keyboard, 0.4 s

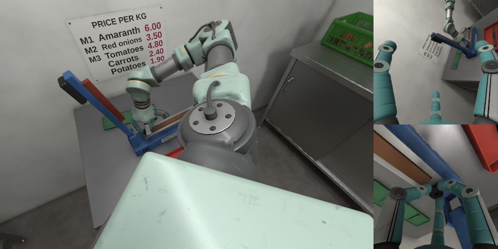R -173 594 452, -8 100 -5, -66 -9 -75, 20, tips 0 -17 144, 17 2 144, -11 16 145. L -427 246 9, 38 7 92, 83 41 -38, 142, tips 0 82 147, 71 -41 147, -71 -41 147. Base. Head -73 51. Camera 690, 0 77 63, 100 0 0

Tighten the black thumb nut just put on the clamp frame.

R> k2 e30 l2 x16 thumb 1 0 0 index -1 4 1 middle -3 -4 0
